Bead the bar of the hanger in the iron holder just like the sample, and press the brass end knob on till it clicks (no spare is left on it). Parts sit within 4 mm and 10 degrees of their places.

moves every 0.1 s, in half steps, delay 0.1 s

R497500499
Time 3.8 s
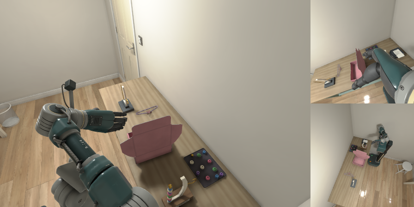C541 R450612367493563578598518494096t515488623i521606624m504606625r487607622l472604602e484601276

R497496499
R497486499e500486500
R498472501e500470500
R498458501e500456500
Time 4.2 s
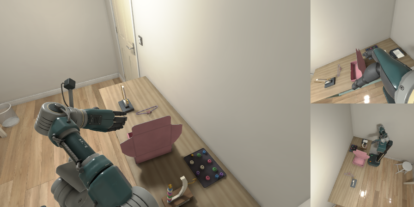C541 R450610367493563578598518494096t515488623i521606624m504606625r487607622l472604602e484601276

R498450501e498454501
R497444499e497454502
R496450500e498456501
R496454500e500456500
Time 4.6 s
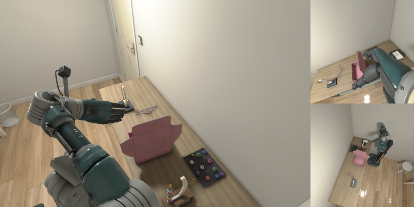C541 R450600367493563578598518494096t515488623i521606624m504606625r487607622l472604602e484592276

R498458501e500456500
R498456501e500456500
R497456499e500456500
R497456499e500456500
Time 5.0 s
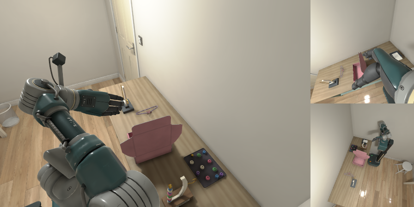C541 R450591367493563578598518494096t515488623i521606624m504606625r487607622l472604602e484583276

R497456499e500456500
R498456501e500456500
R498458501e500456500
R498458501e500456500
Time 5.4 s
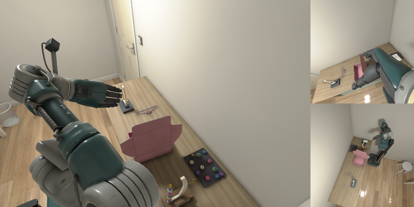C541 R450582367493563578598518494096t515488623i521606624m504606625r487607622l472604602e484574276

R497464499e502456499
R497474499e504462500
hold
hold
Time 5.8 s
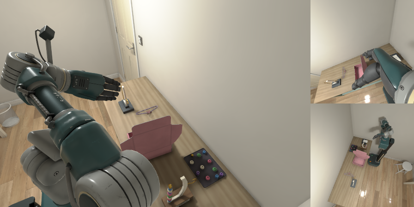C541 R450576367493563578598518494096t515488623i521606624m504606625r487607622l472604602e484566276

hold
hold
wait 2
B499504500
B499512500
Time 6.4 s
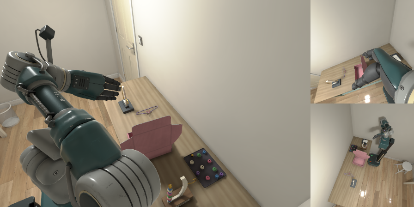C541 R450576367493563578598518494096t515488623i521606624m504606625r487607622l472604602e484565276

B498521500
B497529500
B495536500
B494543500
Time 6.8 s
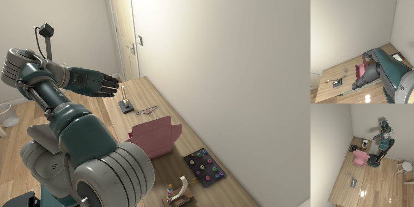C541 R447576372493563578598518494096t515488623i521606624m504606625r487607622l472604602e480565282

B494550500
B493555500
B493560500
B492563500
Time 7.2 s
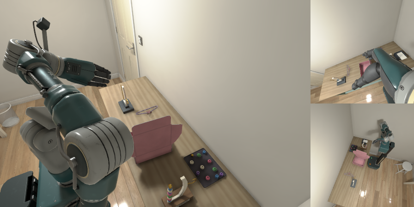C541 R436576388493562578598518494096t515488623i521606624m504606625r487607622l472604602e470565298

B492567500
B492568500
B492569500
B492569500
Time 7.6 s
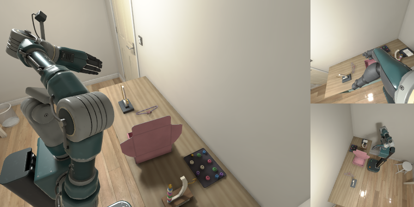C541 R422576411493562578598518494096t515488623i521606624m504606625r487607622l472604602e456565320

B492568500
B492565500
B493562500
B493558500
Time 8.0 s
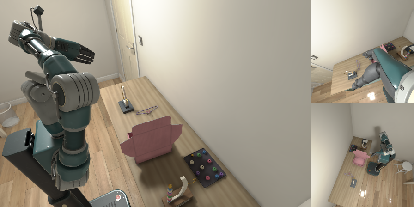C541 R406576437493563578598518494096t515488623i521606624m504606625r487607622l472604602e439565349

B494553500
B494546501
B495540501
B496533500
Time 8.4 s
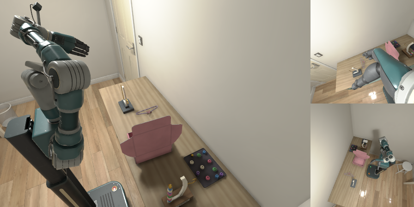C541 R396576453493563578598518494096t515488623i521606624m504606625r487607622l472604602e430565362

B497525499
B498516500
B499508500
hold
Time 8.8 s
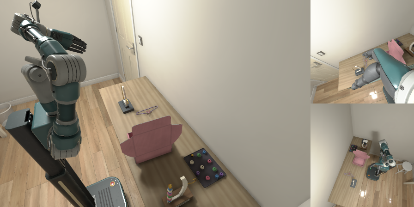C541 R390576463493563578598518494096t515488623i521606624m504606625r487607622l472604602e424565371

hold
hold
hold
hold
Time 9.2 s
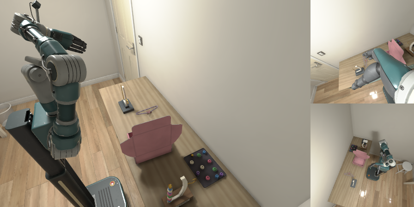C541 R390576462493562578598518494096t515488623i521606624m504606625r487607622l472604602e424565372

hold
Ri499500500m500490500r500497501
Ri497500500m500466493r500476499l501488505
Ri495500500m501445471r501442481l504457504
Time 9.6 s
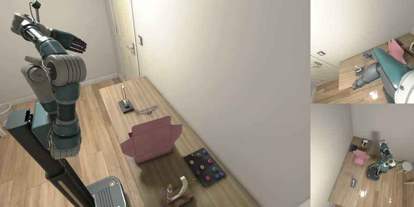C541 R390576462493563578598518494096t515488623i521606624m504604625r487606622l472604602e424565372

Ri495500500m502450457r502440455l507437481
Rm502472461r503461449l506449456
Rm501492479r502489464l503477458
Rm501497492l500498475
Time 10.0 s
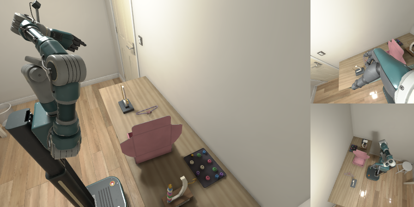C541 R390576462493563578598518494072t515488623i516605624m506545585r489541582l478541586e424565372

Rm500500495r500500495l500501494
Rm500500496l501500498
R497498499t500505502i500490502l501500497
R497496499t500510502i500484502
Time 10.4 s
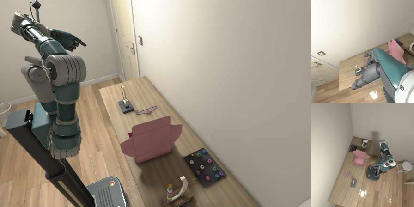C541 R390576462493563578598518494072t515488623i515605624m506544575r490540567l479538562e424565372

R497494499t500511501i500484501
Rt500512500i500489500
Rt500510500i500489500
Rt500511500i500488500
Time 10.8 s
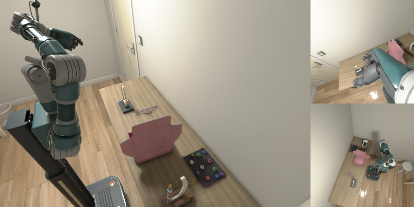C541 R390575462493563578598518494051t515500625i515588625m506544575r490540567l479539560e424565372

Rt500512500i500489500
Rt500510500i500488500
Rt500510500i500495500
Rt500509500i500494500
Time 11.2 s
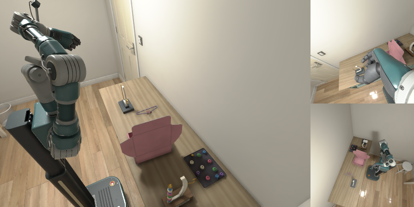C541 R390575462493563578598518494030t515513625i515574626m506543574r490540567l479539560e424565372

R496500500t500510500
Rt500505499i500490498m500500499r500501499
Rt500501500i500498500m500501500
Rt500502500i500498500m500501500
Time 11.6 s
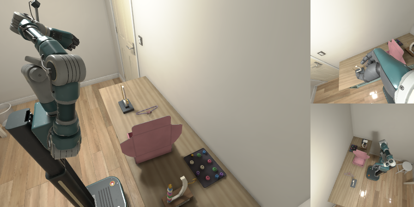C541 R390575462493563578598518494016t515524625i515567625m506543574r490540566l479539560e424565372

Rt501513497i502490497m500500498r500500498l500501498
Rt500502500i500502500m500499500r500500501l500501500
R498500501r500500501
R501496506502498496500l500500501
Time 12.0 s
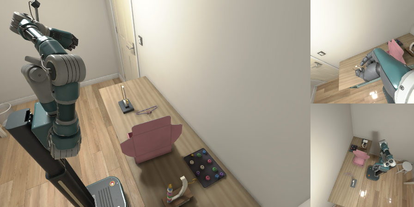C541 R390575462493563578598518494005t516531623i517560624m506544573r490540565l479539558e424565372

R504490514506494494500m500500501
R509482523510492489500
R515474528512488486500e503500493
R518466533515486479500e503498489
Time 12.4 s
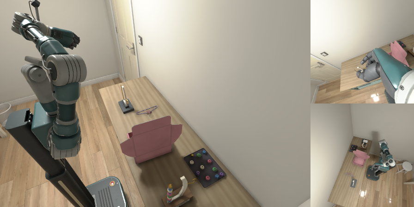C541 R391573465493560580599515498015t515526624i516568625m506543574r490541566l479539559e424565372

R520458537518484472500e504500488
R522452540519482465500e508500490
R526446543519478458500e512502488
R528438542521478450500e513502487
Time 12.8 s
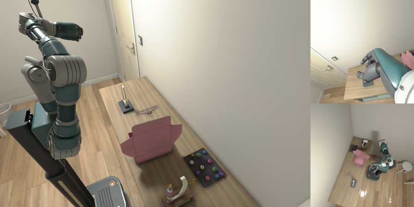C541 R395565472494552585600497509015t515526624i516568625m506543575r490540566l479539559e425565370

R528434539521476443500e514502484
R524432535521476434500e516502483
R521432531517478424500e516502483
R517438527514480415500e516504483
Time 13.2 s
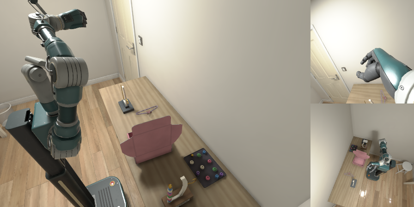C541 R402550482498541591585452523015t515526624i516568625m506543575r490541566l479539559e429566367

R515446524510482405500e517504482
R511458519508484397500e520506479
R508472516502486389500e520506479
R507492512497490383500e521506478
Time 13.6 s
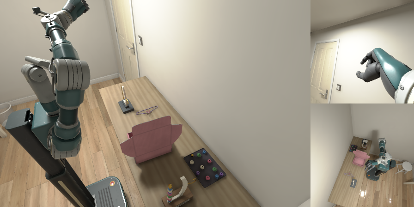C541 R406540486511532594534410527015t515526624i516568625m506543575r490541566l479539559e432567363

R510514513492492379500e523508479
R516538511489494374500e524510478
R527564509481496369500
R541586506475498367500
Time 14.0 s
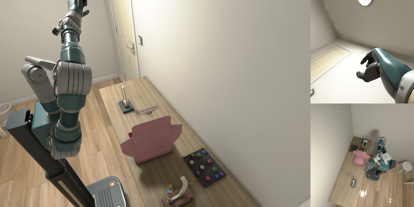C541 R409541488527522594464412531015t515526624i516568625m506543575r490541566l479539559e434567360

R557606501470498366500
R576622494464498367500
R596632484456498370500
R612638472449496374500e517508478
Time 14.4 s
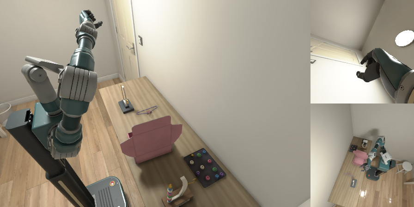C541 R423564488540506591409494541015t515526624i516568625m506543575r490541566l479539559e439570354

R628640457442494381500e523512479
R646640439436494387500e521512480
R653630421429492395500e513510478
R654618404423492404500e511510479
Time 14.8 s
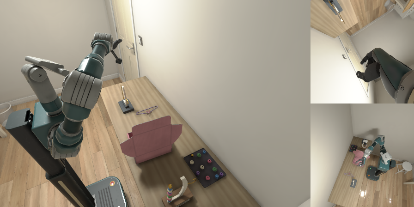C541 R446588480541506591431567526015t515526624i516568625m506543575r490541566l479539559e443572350

R655604389419494413500e512510481
R650588378417494422500e511508484
R643572369415496433500e511508484
R629554363416500443500e511508487
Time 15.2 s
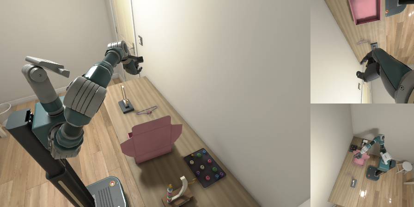C541 R478611459544527586485596478015t515526624i516568625m506543575r490541566l479539559e446574345

R615538362417502452500e509508488
R598524365419504460500e508508490
R585512371424508467500e508508490
R570504380431510474500e508508490
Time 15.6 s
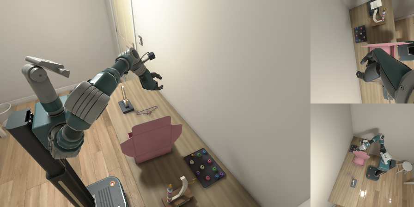C541 R504621430557552564516569429015t515526624i516568625m506543575r490541566l479539559e448576341

R556496391438510479500e508508490
R543490401445510482500e506506491
R532486415452512487500e506506494
R523486430459512490500e505504497
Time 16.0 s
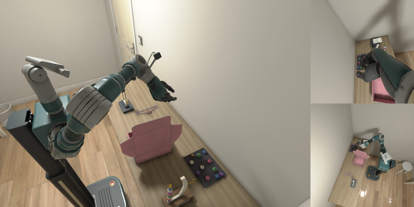C541 R518621404570564531519525405015t515526624i516568625m506543575r490541566l479539559e450578338

R516488446467510492500e505506497
R510490459474508495500e505504497
R506490471482506497500e503504498
R501492483489504497500
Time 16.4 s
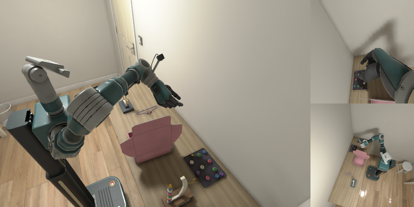C541 R522619393574566514514505401015t515526624i516568625m506543575r490541566l479539559e450579338

hold
hold
hold
hold
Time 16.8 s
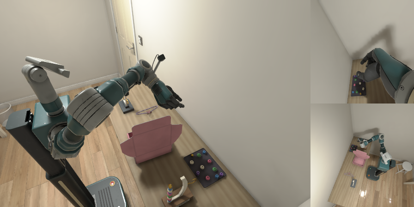C541 R523619390575566509513500401015t515526624i516568625m506543575r490540566l479539559e450579338

hold
R497498502
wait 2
E492501
E470502
E436504
E401506
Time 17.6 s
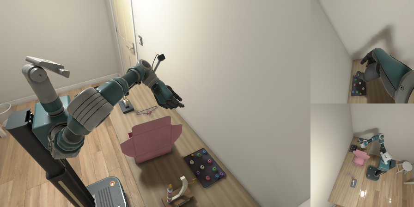C541 R523619390575566509512500401015t515526624i516568625m506543575r490541566l479539559e450579338

E375508
E365509
R496498502 E371509
E394507
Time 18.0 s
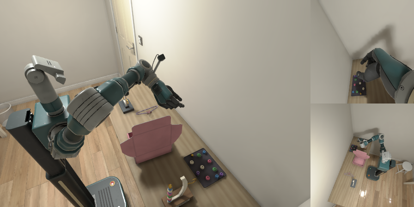C541 R523619390575566509512500401015t515526624i516568625m506543575r490540566l479539559e450579338

E429505
hold
hold
hold
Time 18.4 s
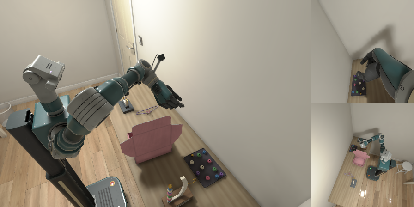C541 R523618390575566509512500401015t515526624i516568625m506543575r490541566l479539559e450579338

hold
hold
hold
R514526492e529526485
R531552483e545542477
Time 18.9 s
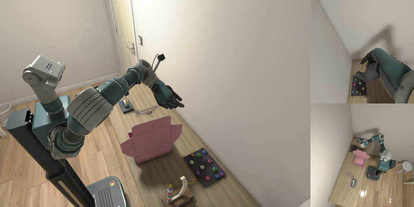C541 R523618390575566509512500401015t515526624i516568625m506543575r490541566l479539559e450579338

R552582473499498504500e551554476
R558588472499496506500e551562475
R558594470499496508500e554570473
R558594470499496508500e554576471
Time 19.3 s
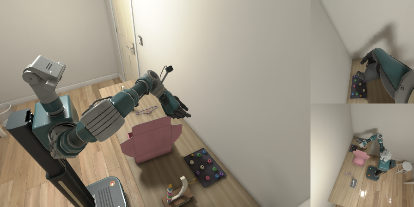C541 R533634385573568510514500401015t515526624i516568625m506543575r490540566l479539559e462592332

R558596470499496508500e551582474
R556598471499496508500e547586476
R554600473497496506500e540586481
R551602476497496506500e535578488
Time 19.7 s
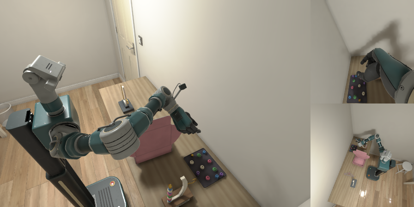C541 R544652380569572511516500401015t515526624i516568625m506543575r490541566l479539559e469604329

R549604478499496506500e530578491
R544604481499494508500e527570499
R542606483499494508500e523564506
R539606489499496506500e523568510
